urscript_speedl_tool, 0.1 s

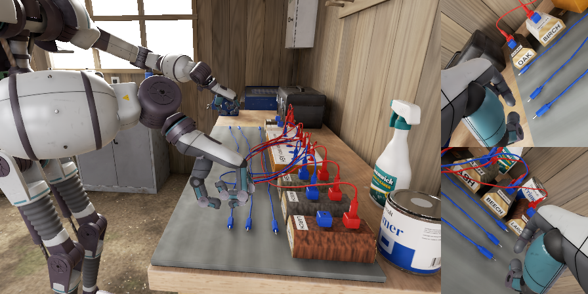R 8 300 466, 6 96 -27, 99 -9 -8, 4, tips 24 41 133, 27 76 135, 9 55 92. L 43 295 1339, 11 96 25, -99 10 7, 3, tips 24 -41 133, 27 -76 136, 9 -54 93. Base. Camera 377, 0 33 94, 100 0 0

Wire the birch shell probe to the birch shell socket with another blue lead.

speedl(in_tool([0.026, 0.007, 0.012, 0.00, 0.09, 0.01]), a=5) # right
rq_move(248) # right
set_thumb([0.000, 0.000, 0.000]) # right
set_index([0.000, 0.000, 0.000]) # right
set_middle([0.000, 0.000, 0.000]) # right
speedl(in_tool([0.027, 0.000, 0.022, 0.01, 0.09, -0.01]), a=5) # left
rq_move(248) # left
set_thumb([0.000, 0.000, 0.000]) # left
set_index([0.000, 0.000, 0.000]) # left
set_middle([0.000, 0.000, 0.000]) # left
set_base([0.000, 0.000, 0.00])
